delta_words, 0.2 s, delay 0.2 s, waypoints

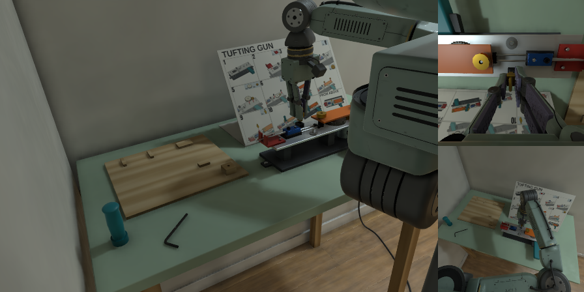R 194 339 828, 3 100 2, -90 4 -43, 13. Base. Camera 457, -4 46 89, 100 9 0

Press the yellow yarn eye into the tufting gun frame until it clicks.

R down 8 close 13 B500500500
